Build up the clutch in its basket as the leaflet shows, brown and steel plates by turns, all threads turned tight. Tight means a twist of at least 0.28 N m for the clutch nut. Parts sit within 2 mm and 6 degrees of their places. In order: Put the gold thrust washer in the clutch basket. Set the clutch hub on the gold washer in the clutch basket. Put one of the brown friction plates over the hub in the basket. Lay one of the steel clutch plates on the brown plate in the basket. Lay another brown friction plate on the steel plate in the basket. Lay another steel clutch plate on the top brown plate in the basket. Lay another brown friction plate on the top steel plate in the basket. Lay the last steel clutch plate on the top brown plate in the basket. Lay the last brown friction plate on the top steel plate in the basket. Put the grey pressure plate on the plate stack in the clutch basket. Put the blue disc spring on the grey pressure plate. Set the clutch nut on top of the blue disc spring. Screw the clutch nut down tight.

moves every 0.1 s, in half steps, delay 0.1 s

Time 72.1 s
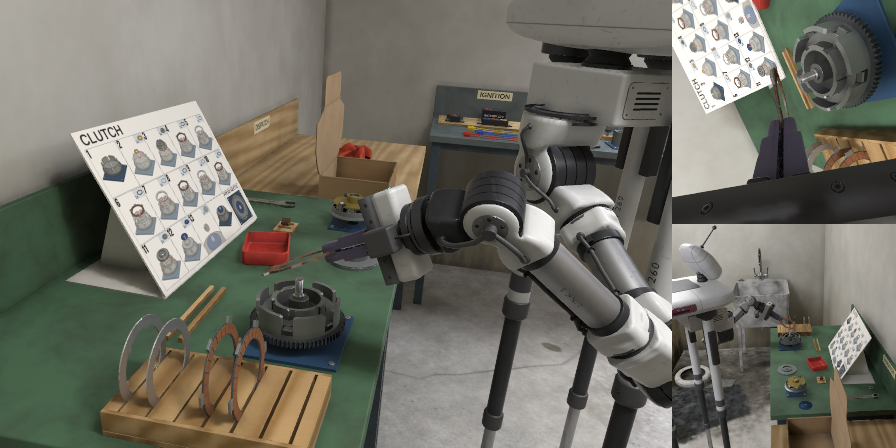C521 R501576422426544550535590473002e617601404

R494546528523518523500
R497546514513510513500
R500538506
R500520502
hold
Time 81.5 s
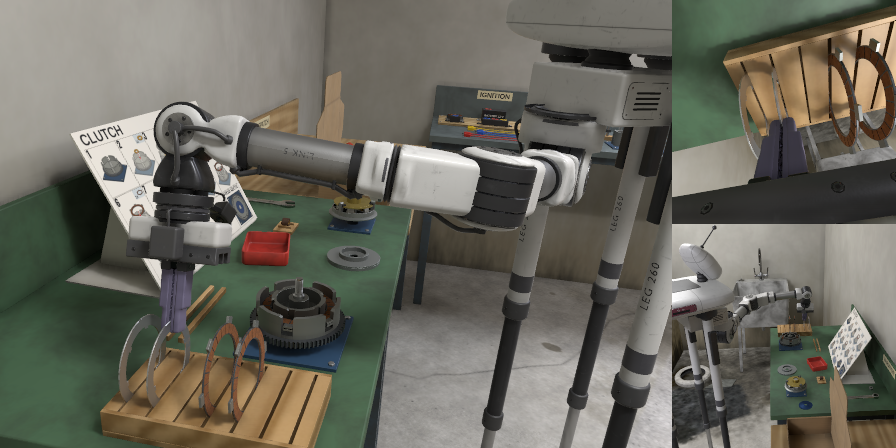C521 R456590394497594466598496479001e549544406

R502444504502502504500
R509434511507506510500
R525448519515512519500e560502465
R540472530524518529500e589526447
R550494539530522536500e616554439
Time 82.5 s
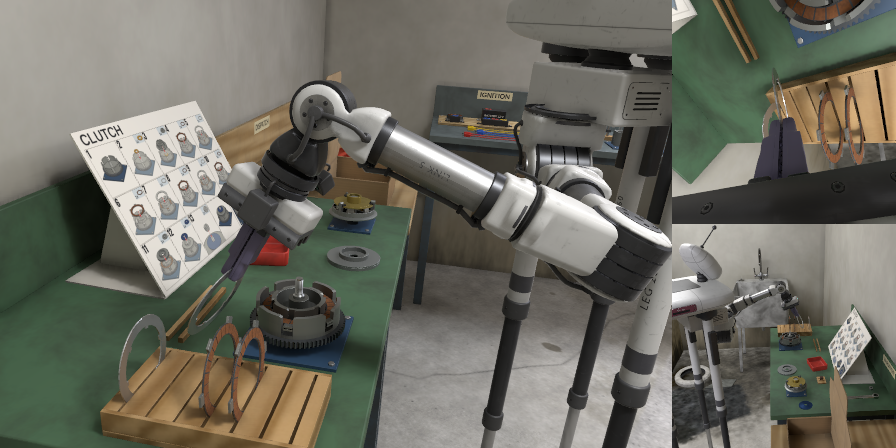C521 R473577408453588505581546463001e582557391

R557494545532526540500
R560494544534524540500
R560494542534524538500
R558498541534524538500
R552508539532526540500
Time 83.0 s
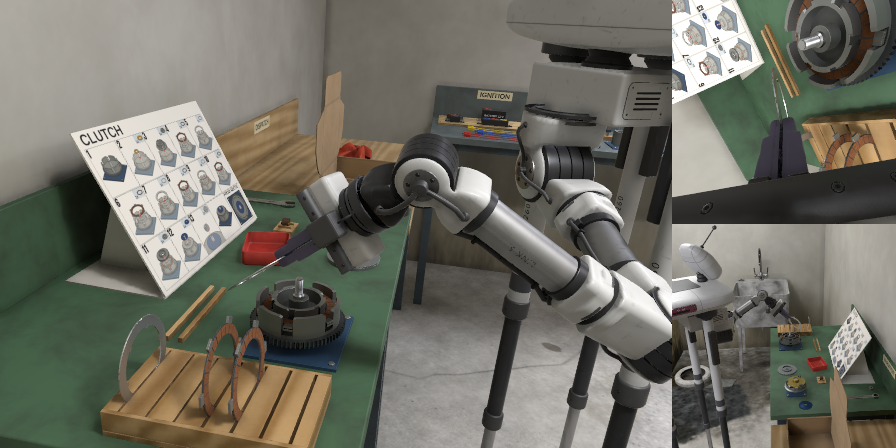C521 R488576419432561540552579467001e604585395

R548522535532526540500
R540532528530524538500
R535538524528522534500
R525542517523516525500
R514544509513508515500
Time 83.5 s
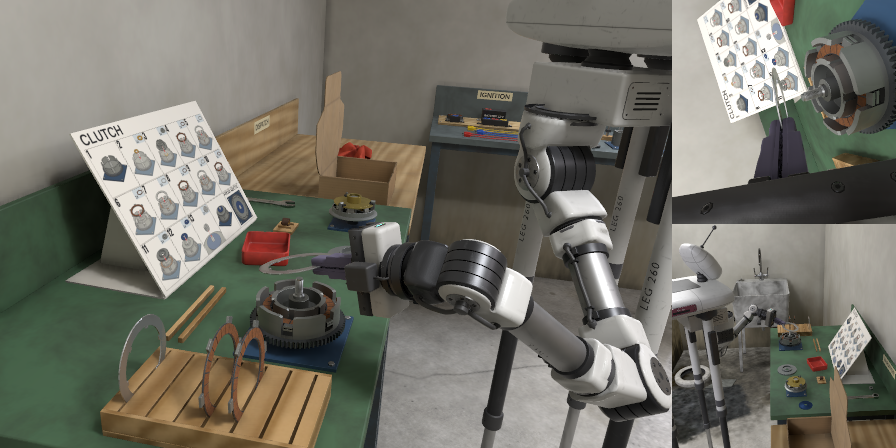C521 R498582426428524566518597483001e612615413

R506536504
R500520502500502500500
hold
hold
hold
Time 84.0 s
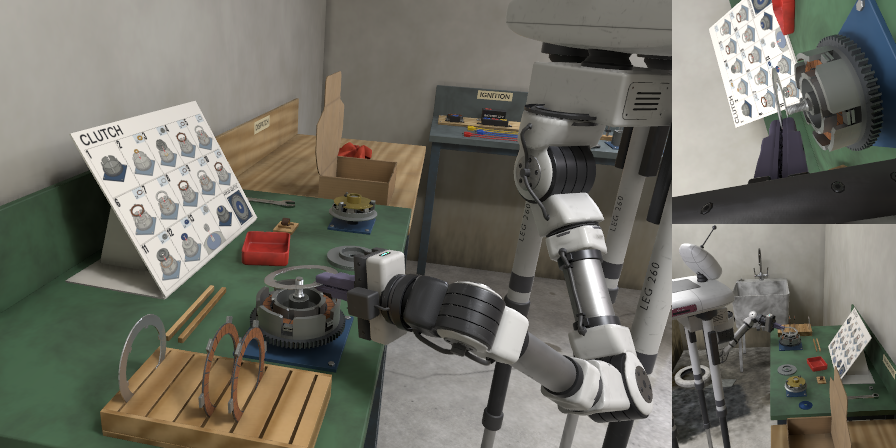C521 R499588427429519568513598486001e612623421

R498512500500498498500
R494524502502496498500
R494530502502496498500
R498526502
R500524500
R500520500
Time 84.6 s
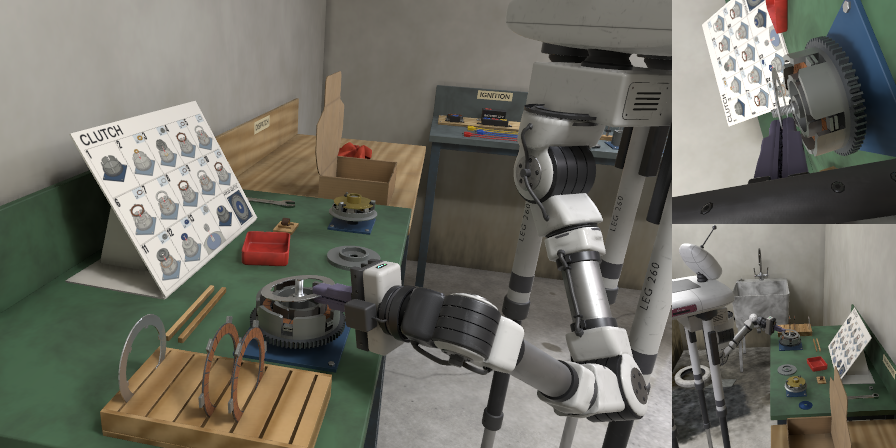C521 R498593428428520567515598487001e612626424

R500512500
hold
hold
R500500500500500500510
R500500500500500500507
hold
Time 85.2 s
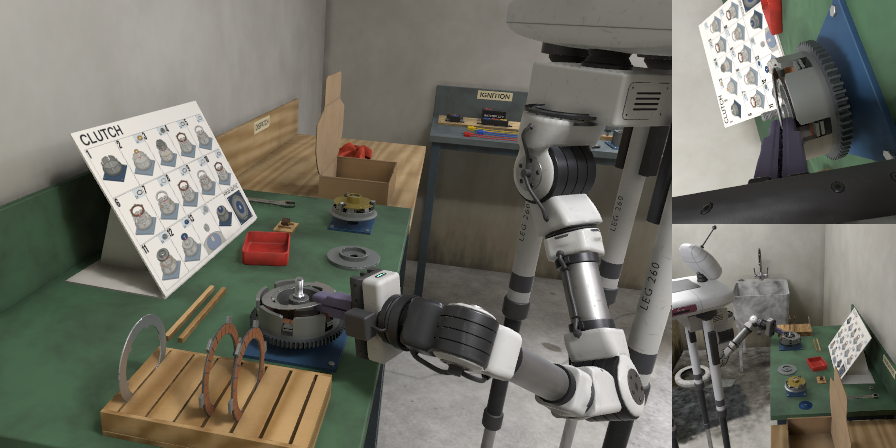C521 R499596428428520567515598487001e612627426

hold
R502502498
R506500492
R513496487
R519494483
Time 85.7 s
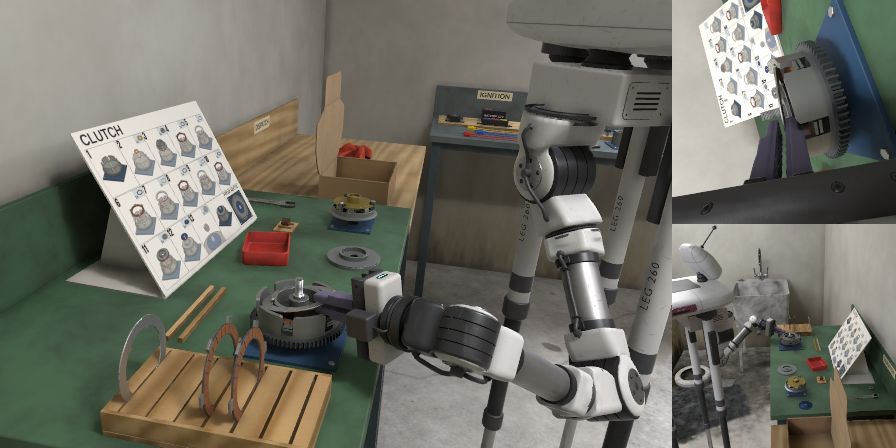C521 R499596427428520567515598487006e612627426

R521494483
R519494483
R515494485
R509496490
hold
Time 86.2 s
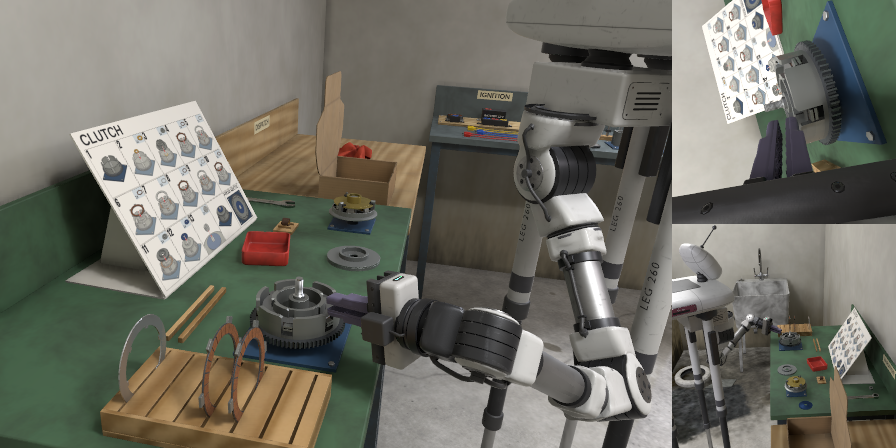C521 R504594423428520567515598487006e614626425

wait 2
R498496498494496496503
R494492496490492491504
R488484491483486483500
R485478487477482477506
R483472483470478470500
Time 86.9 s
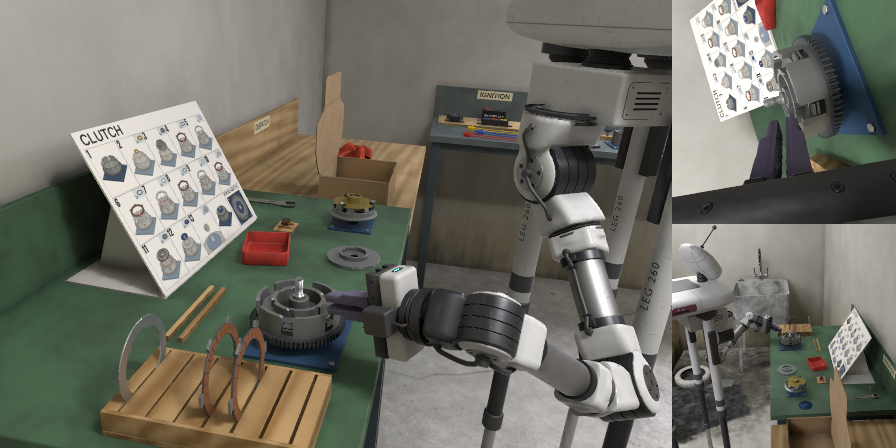C521 R503593422426528562522596482009e616623421

R483470481468476468503
R481470479468474468500
R481470479468474468500
R481472477468474468500
R481476477468476466503
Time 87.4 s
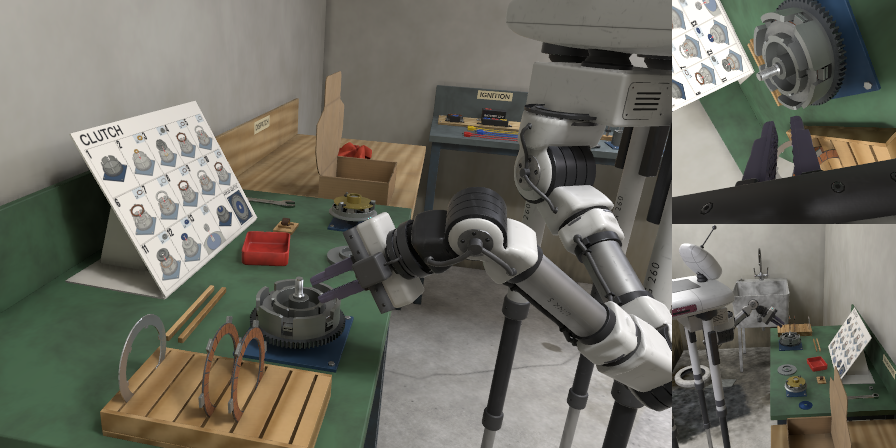C521 R498585416429561534551579465015e616600403

R478484473468476466500
R474490470468474468500
R472496468468474468500
R470500466466474468500
R470502466466476466500
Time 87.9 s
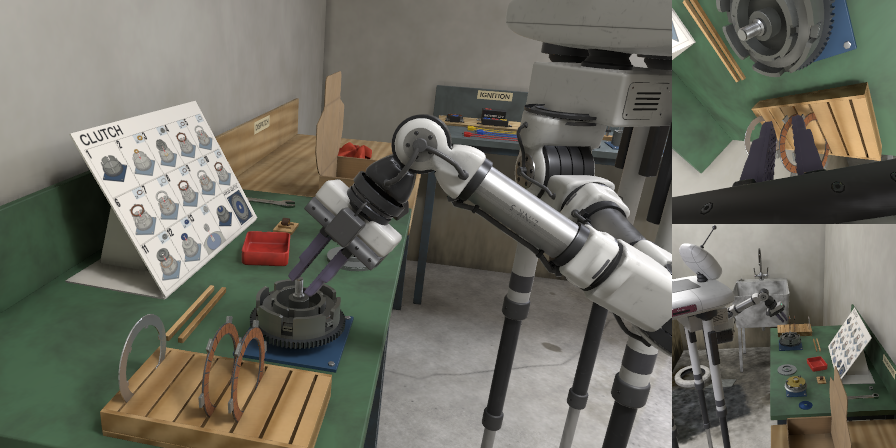C521 R492582409446584498578549461018e604572392

R470502464468476466503
R470502464468474468500
R470502466468474468504e415412515
R472498470470476470500e418398525
R478498473473480474500e430416528
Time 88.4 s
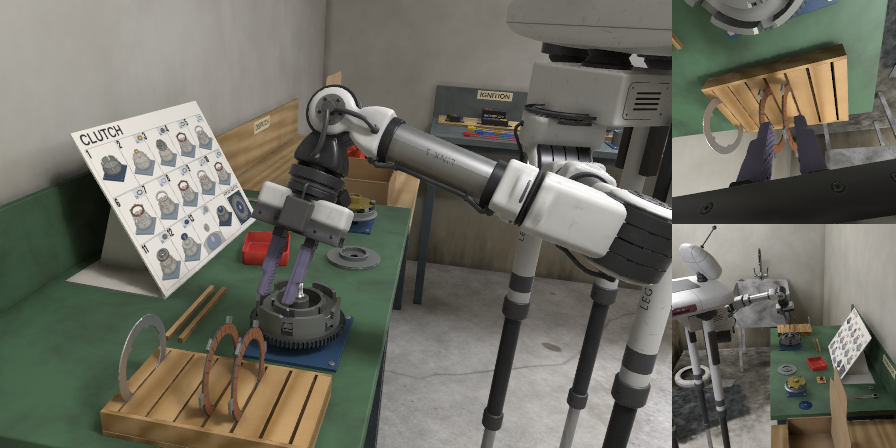C521 R485582400476590464595514471022e584549392

R485506477481486483500e451456521
R491518479489494489500
R495516488496498496500
hold
hold
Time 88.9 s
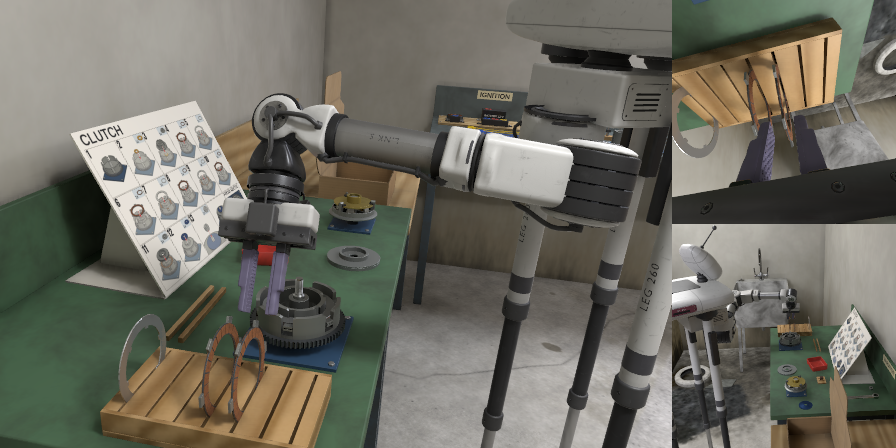C521 R481584395493586449598497480022e572538396

R500500500
hold
R500506496500500500496
R501518490
R499526484498502498493
R499528484
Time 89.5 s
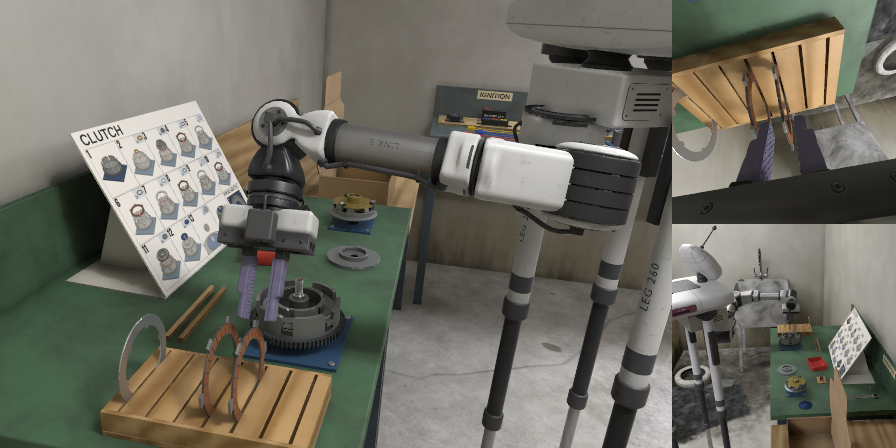C521 R481586393493586449598497480017e573539396

R499520488
hold
R500502498
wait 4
R500500500500502500485
hold
